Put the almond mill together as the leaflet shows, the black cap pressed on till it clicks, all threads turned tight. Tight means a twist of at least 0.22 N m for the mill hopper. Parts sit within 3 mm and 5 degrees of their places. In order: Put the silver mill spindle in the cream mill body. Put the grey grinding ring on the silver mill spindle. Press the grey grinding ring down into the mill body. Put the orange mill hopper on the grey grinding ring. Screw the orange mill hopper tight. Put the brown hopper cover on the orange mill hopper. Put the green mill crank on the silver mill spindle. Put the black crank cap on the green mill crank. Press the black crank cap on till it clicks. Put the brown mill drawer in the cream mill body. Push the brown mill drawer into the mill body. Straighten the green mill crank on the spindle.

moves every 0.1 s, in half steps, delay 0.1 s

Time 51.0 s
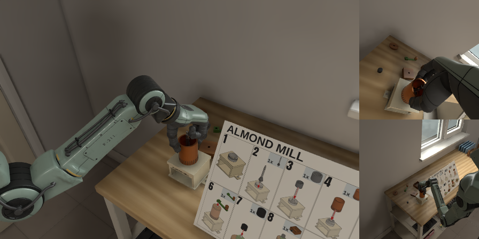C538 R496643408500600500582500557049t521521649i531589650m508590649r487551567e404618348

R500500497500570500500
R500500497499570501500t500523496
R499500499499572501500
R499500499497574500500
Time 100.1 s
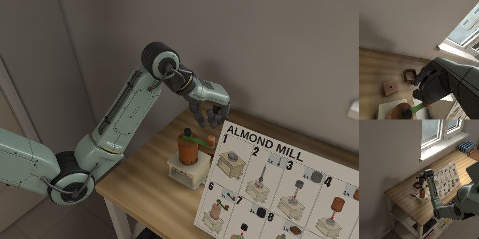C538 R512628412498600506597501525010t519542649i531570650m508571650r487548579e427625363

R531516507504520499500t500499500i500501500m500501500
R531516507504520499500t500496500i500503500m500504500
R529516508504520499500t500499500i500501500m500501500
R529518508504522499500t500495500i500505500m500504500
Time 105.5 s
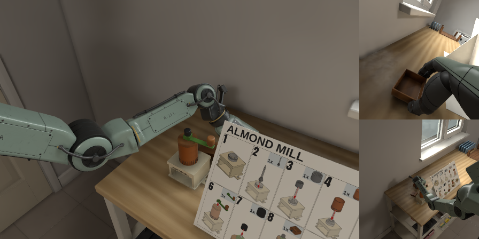C538 R542669422514597520580500440071t519511649i531601650m508601650r487550570e437612376

R435458521500494500500
R424454523500494500500
R421452526499492501500r500501499
R422452528499492501500
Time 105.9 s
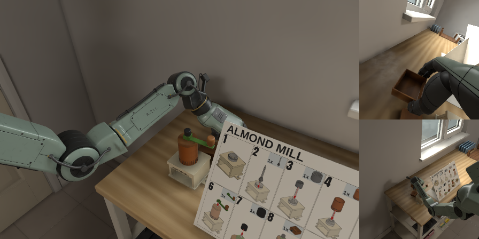C538 R528659427514597520583500444071t519511649i531601650m508601650r487551568e428619375

R422454525499494501500
R418456520499494501500
R416456514500492503500
R414458513500492503500
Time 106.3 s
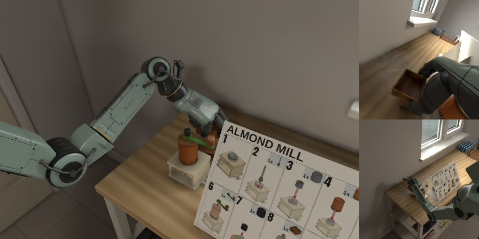C538 R510649432513597521586499448071t519511649i531601650m508601650r487551567e419625375

R415460510500494500500
R415462502499494501500
R414468492500494503500
R413478476500494503500
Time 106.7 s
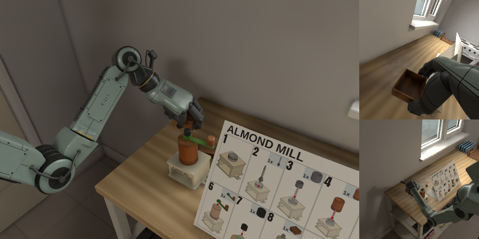C538 R492640433512597521588499453071t519511649i531601650m508601650r487551567e410629374

R418488458499496501500
R436496439499500501500
R456502421499504501500
R469506409499506501500
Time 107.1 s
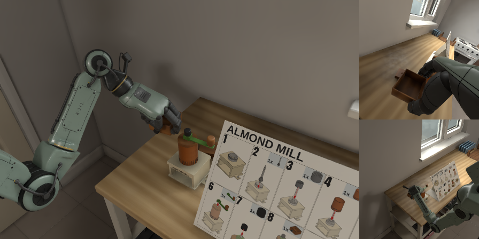C538 R476638422512597522589499454071t519511649i531601650m508601650r487551567e401635366

R475508407500508503500
R477508407500508503500
R480510407499508501500
R498526415497510500500
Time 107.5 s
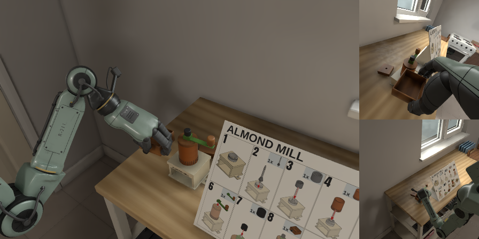C538 R470639402512597522586501449071t519511649i531601650m508601650r487551567e393640353

R518546427497512500500
R522566444499512501500
R519582461500508500500
R514588471499506499500
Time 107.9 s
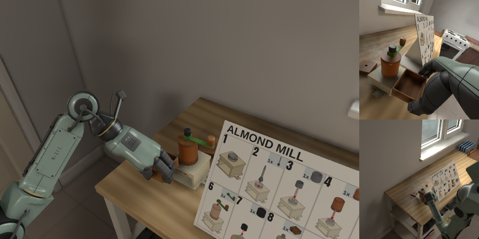C538 R473651387513597520582501443071t519511649i531601650m508601650r487551567e386642342

R511582474499506499500
R510564478
R508544485500504500500
R503524492
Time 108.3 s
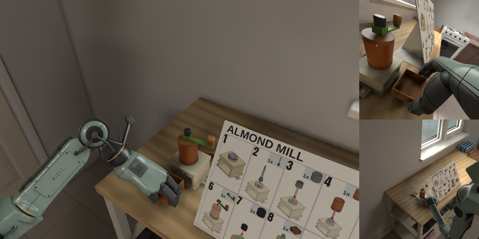C538 R475667382514597519580500440071t519511649i531601650m508601650r487551567e379643335

hold
hold
hold
R507500507
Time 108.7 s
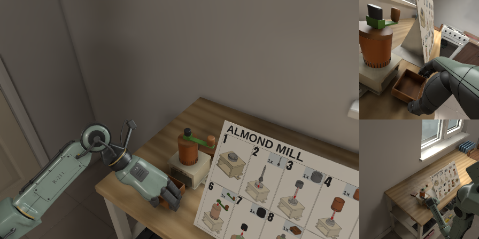C538 R476669381514597519580501439071t519511649i531601650m508601650r487551567e378643334

R513500515
R516498518
R513500518
R511500515
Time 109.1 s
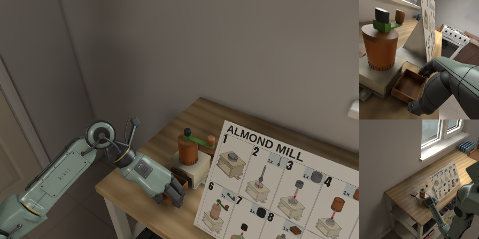C538 R478669384514597519580501439071t519511649i531601650m508601650r487551567e381643337

R508500509
R504502504
R503504503
R501506501
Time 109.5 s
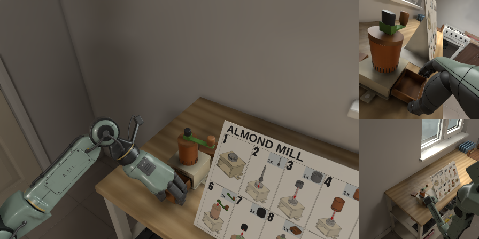C538 R480669386514597519580500439071t519511649i531601650m508601650r487551567e383643338

R501504501
R503502506
R505500509
R505500506
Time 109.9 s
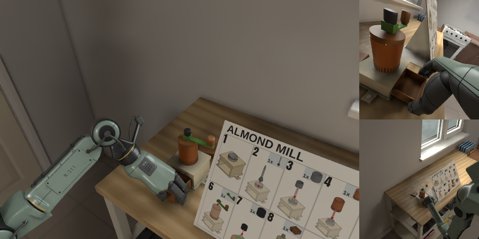C538 R480670387514597519580500439071t519511649i531601650m508601650r487551567e383643339

R503500503
hold
hold
R505500509499500501500
R513498518
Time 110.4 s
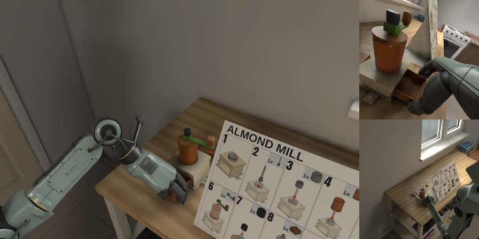C538 R481670388514597519580500439071t519511649i531601650m508601650r487551567e384643339

R517498522
R519498524t501516499i500492500m499492499
R517498522t500505500i500497500m500497500
R515498519t500499500i500501500m500501500
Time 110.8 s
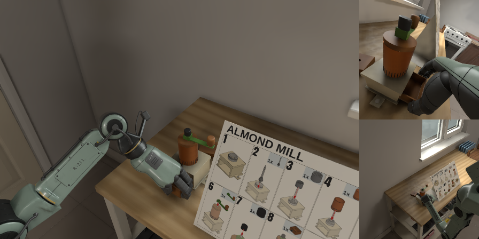C538 R484670392513597518580500439072t519511649i531601650m508601650r487551567e388642343

R508498512
Ri500501500m500501500
Rt500499500i500501500m500501500
Rt500498500i500503500m500503500
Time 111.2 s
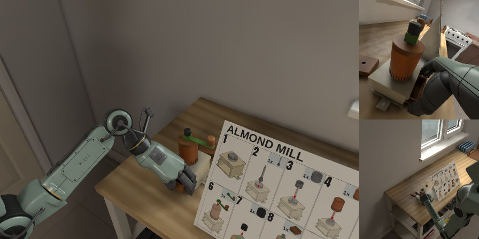C538 R486670395513597518580501439075t519508649i531603650m508603650r487551567e390641346

Rt500494500i500507500m500507500r500499504
Rt500492500i500508500m500508500r500499506
Rt500494500r500499506
Rr500499507
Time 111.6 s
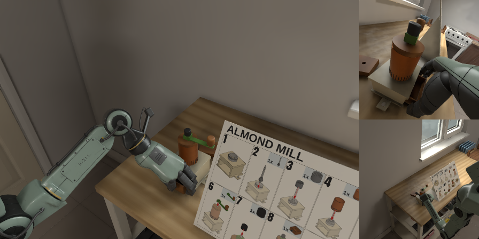C538 R486669395513597519580501439087t519503649i531609650m508609650r487550571e390642345

R499500499r500499506
R491500487r500499505
R480500475
R471500465501500499500
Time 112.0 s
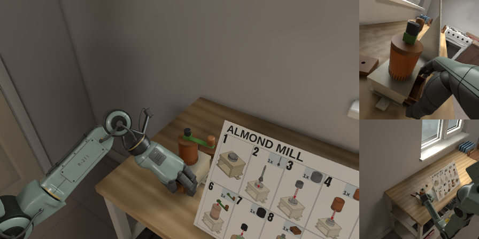C538 R486669394513597519580501439092t519500649i531612650m508612650r487549578e389642344

R464500460t500502500i500498500m500498500
R466502472t500503500m500499500
R472502487t501509501i499496501m500496500r500500498
R475502499t500502500i500497500m500498500r500500501
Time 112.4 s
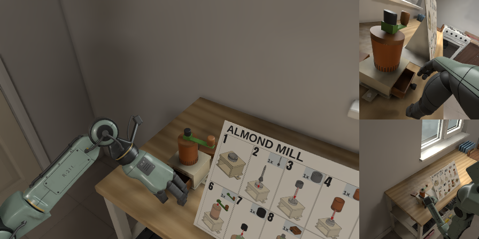C538 R479669386514597519580500439090t519502649i531610650m508611650r487549579e382643338

R476502503499500499500t500501500i500499500m500499500r500500501
R474502504t500506500i500496500m500497500r500500499
R473502506t500502500i500499500r500499500
R474502507t500503500i500496500m500495500
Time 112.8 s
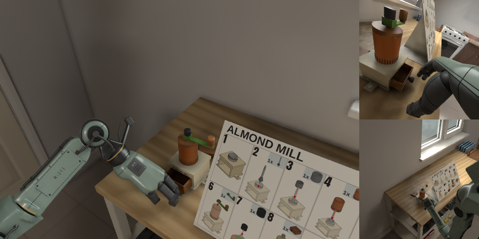C538 R473670387515597519580499439083t520506649i531607650m508608650r487549579e378643335

R478502509t500503500i500497500m500495500r500500501
R490502512i500496500m500495500
R502500520t500500499i500500499m500499500
R512500525t500507500i500497500m500496500r500500498
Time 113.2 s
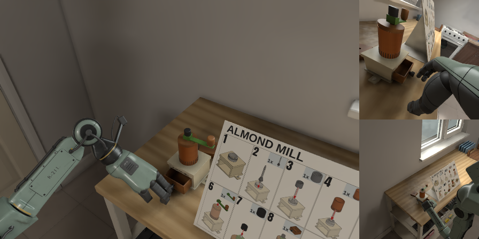C538 R469670389515597519580499439073t520511649i531603650m508602650r487548580e377643334

R519500526t500501500i500498500m500499500r500500501
R520500528i500498500r500500501
R519500526r500500501
R519498524501500499500
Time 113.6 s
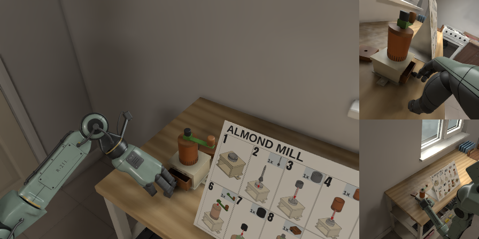C538 R472670394515597519580499439068t520513649i531600650m508600650r487548580e381643338

R517498522
R509500513
hold
hold
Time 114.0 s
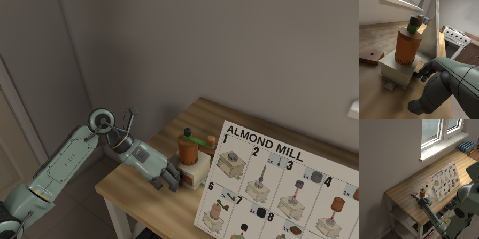C538 R475670399515597519579499439069t520512649i530601650m508600650r487548580e385642342

R492496488
R481494476
R473488465
R468480456
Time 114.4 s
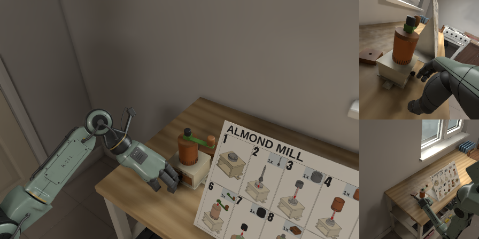C538 R473669396516597519579499439069t520512649i531601650m508600650r487548580e383643340

R464464452
R461450451
R463444453
R467446455
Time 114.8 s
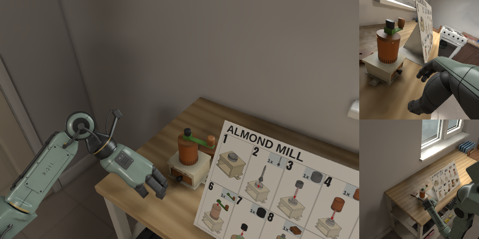C538 R466662386516597520580499439069t520512649i531601650m508600650r487548580e376643333

R473456465
R483470478
R492484488
hold
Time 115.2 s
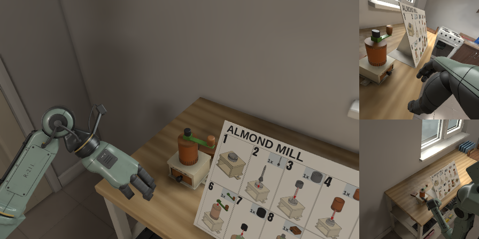C538 R460652378516597520580499439069t520512649i531601650m508600650r487548580e373643329

hold
hold
R506486503497486503500
R513470505493472504500t500501500i500498500m500498500
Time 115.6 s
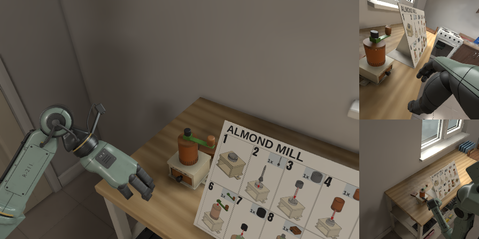C538 R459651378515597519580499441069t520512649i531601650m508600650r487548580e373643329

R522470510493466504500t500503500
R531476513493466504500t500508499i500496500m500496499r500500497
R535478514493466504500t500502500i500498500m500498500r499500500
R535480514491464502500t500503500i500497500m500497500r499500500
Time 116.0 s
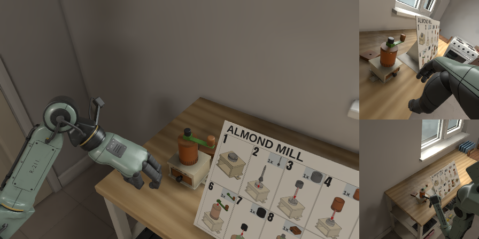C538 R464645380507598516593500463061t520517648i531598650m508597650r487548578e378643334

R535480514493464501500t500508500i500494500m500494500r500500498
R535480514493466501500t500501500i500497500m500498500r501500501
R536480516492466500500t500503500i500498500m500498500r501500500
R535480517492466500500t500498500r500500502
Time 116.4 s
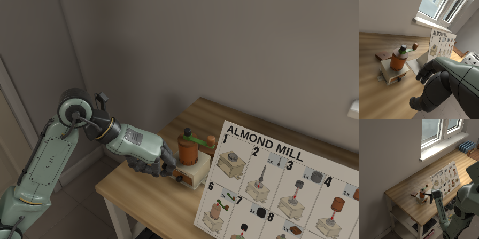C538 R472641383501599511599500490054t520520649i531593650m508593650r487548579e386642340

R533480516492466500500t500499500
R533480516492466500500t499500500i500499500m500499500
R533480516493466498500t500503500m500499500
R533482516492466497500t500501500m500499500
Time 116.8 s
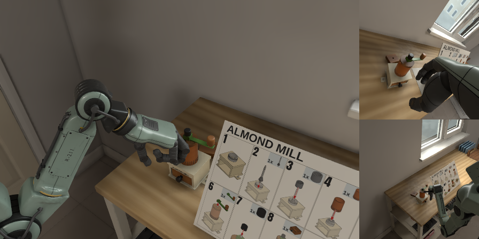C538 R480636386499600504599500516054t519520649i531593650m508592650r486548580e397641345

R533482516492466497500t500502500i500499500m500499500
R533480516492464497500t500507499i500496500m500496499r500500498
R532480514493464495500t500502500i500497500m500498500r501500500
R532482514494466497500t500503500m500498500r501500500
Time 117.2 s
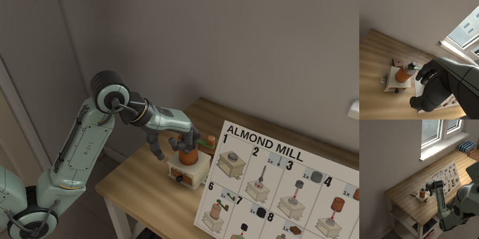C538 R487632390501600497591500542046t519525648i531590650m508590649r486548579e407638348

R532480514493466495500t501508499i500496500m500496500r500500498
R533480516495466494500t500501500i500497500m500498500r499500501
R533482516495466494500t500502500m500498500r499500500
R532482514495466494500t500505499i500497499m500497499r500501498
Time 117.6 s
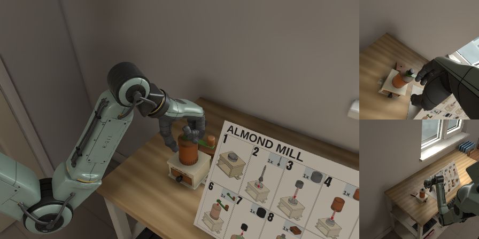C538 R494628393506600493576500565039t520529648i530586650m508587649r486548579e416634350

R532480514495466494500t500498500i500501500m500501500r500500501
R532480514496466493500t500503500i500498500m500498500r500500501
R532480514496466493500t499497501i500501501m500500501
R532482514496466493500t500500501i500497501m500497501r500500501
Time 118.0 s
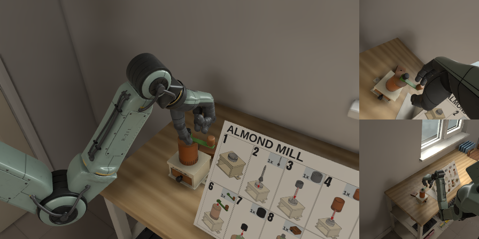C538 R502624396513599492556500583036t520530648i530585650m508585649r486549579e425629352

R532488514496464493500t500503500i500498500m500498500r500500499
R531496513498464491500t500501500m500499500r500500501
R522512510498468491500t500501500i500498500m500499500
R513524505499472493500t500504499i500496499m500497499r500500499
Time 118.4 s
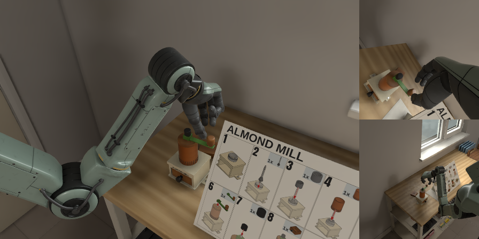C538 R509622399521598493532500595033t520531649i530583650m508583650r486549580e433624353

R504520502499482496500t500499500i500499500m500499500r501500500
R500506500500494497500t500499500m500499500r501500500
Rr500500501
hold
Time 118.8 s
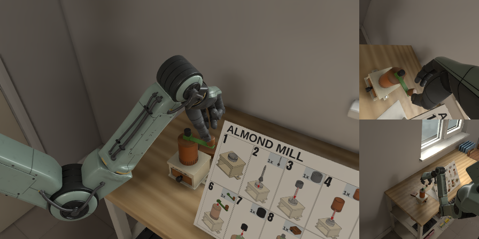C538 R510625399524597495521500598031t520531648i530582650m508582650r487549580e433625352

R500502500
R503514497
R504524496t500501500i500499500m500499500
R506530495t500504500i500495500m500495500
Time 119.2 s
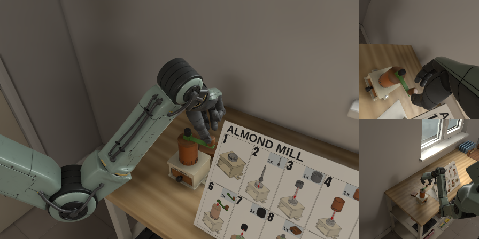C538 R511627399524597495521500598032t520531648i530582650m508582650r487549580e432625351

R506528495500500503500
R503516497t500504500i500495500m500495500
Rt500504500i500495500m500495500
Ri500495500m500495500
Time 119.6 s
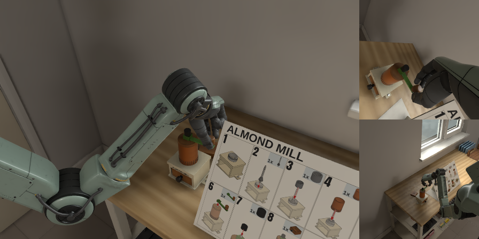C538 R512632398523597495521500598022t520535648i530576650m508576650r487549580e431626350

Rt500503500i500495500m500495500
Rt500504500i500495500m500495500
Rt500499500i500499500m500495500
Rt500502499i500498499m500499499
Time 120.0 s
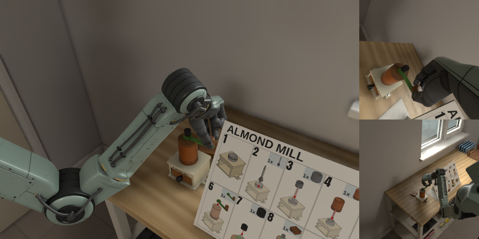C538 R512632398523597495522500598015t520537649i531571651m508571650r487549580e431626350

Rt500507498i499497498m500499498r500500498
Rt500509498r500500496
R497500497500506500500m500498499
R495500491500516500500r500500496
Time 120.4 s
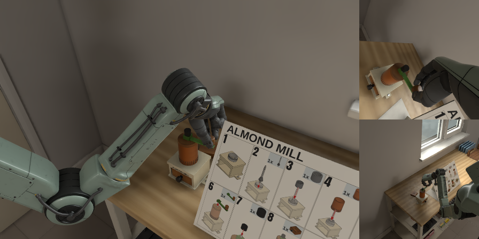C538 R512632398523597495522500598014t520538648i530572650m508571649r487549577e431626350

R493500490500518497500i500496499m500497499r500500497
R493500493500516497500m500496499r500500497
R496500496500510500500t501507498i499495499r500501497
Rt501509498i499495499m499495498r500501497
